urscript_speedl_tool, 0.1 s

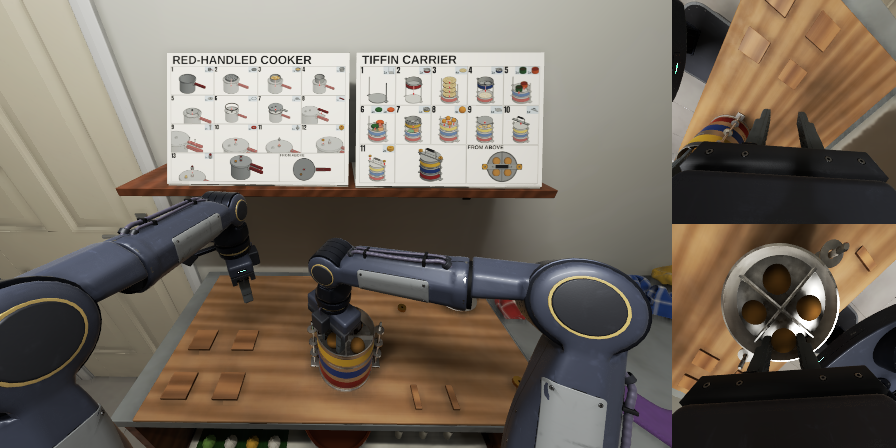R -5 500 330, 0 100 0, 70 0 -71, 34. L -220 441 420, 0 100 0, -50 0 87, 38. Base. Head 0 31. Camera 653, 0 51 86, 100 0 0

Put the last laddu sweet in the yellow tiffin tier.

speedl(in_tool([0.002, 0.001, 0.048, 0.00, 0.00, 0.00]), a=5) # right
rq_move(183) # right
speedl(in_tool([0.000, 0.000, 0.000, 0.00, 0.00, 0.00]), a=5) # left
rq_move(168) # left
set_base([0.000, 0.000, 0.00])
set_head([0.00, 0.00])
